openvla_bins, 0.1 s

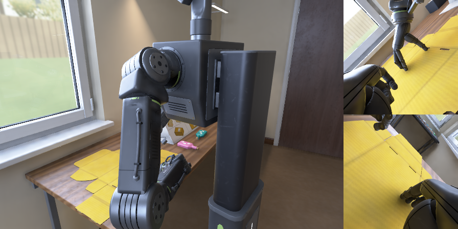R -148 262 993, -5 95 32, -62 22 -75, 80, tips 13 -7 104, 17 86 105, 3 86 105, -11 86 102, -23 84 88. L -71 282 836, -21 85 48, 70 47 -54, 30, tips 12 -11 90, 13 -70 91, 5 -37 62, -8 -33 56, -18 -33 50. Base. Camera 552, -1 -96 -29

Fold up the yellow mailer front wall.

128 128 128 128 128 128 253 128 128 128 128 128 128 128 128 128 128 128 128 128 128 128 128 128 128 128 128 128 97 129 130 129 128 128 128 128 128 128 128 128 128 128 128 128 128 128 128
